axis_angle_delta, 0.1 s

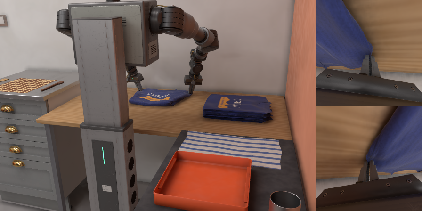R 682 -208 20, 31 23 -92, -41 91 9, 5. L 679 151 19, 32 -21 -92, 40 91 -7, 3. Base. Camera -1279 -640 628, 89 30 -33, 31 -95 -4

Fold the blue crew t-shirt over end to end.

right position: 0.0 0.1 0.5; rotation: -0.95 0.10 0.30 0.9; gripper: 0.7
left position: -0.1 -0.1 0.6; rotation: 0.55 0.39 -0.74 1.1; gripper: 0.1
base: 0.0 0.0 0.0
